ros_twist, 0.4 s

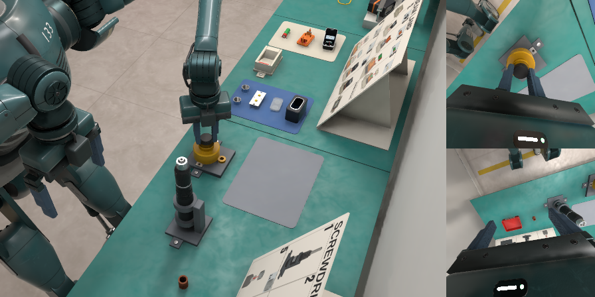R 323 -142 1087, 0 0 -100, 0 100 0, 110. L 358 229 877, 0 0 -100, 79 62 0, 29. Base. Camera 758 -466 1692, -31 61 -73, 89 46 1

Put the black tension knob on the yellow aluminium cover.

right_twist: {linear: {x: 0.000, y: 0.000, z: 0.000}, angular: {x: 0.00, y: 0.00, z: 0.00}}
right_gripper: {position: 0.110}
left_twist: {linear: {x: 0.000, y: 0.000, z: -0.005}, angular: {x: 0.00, y: 0.00, z: 0.00}}
left_gripper: {position: 0.044}
cmd_vel: {linear: {x: 0.000, y: 0.000}, angular: {z: 0.000}}
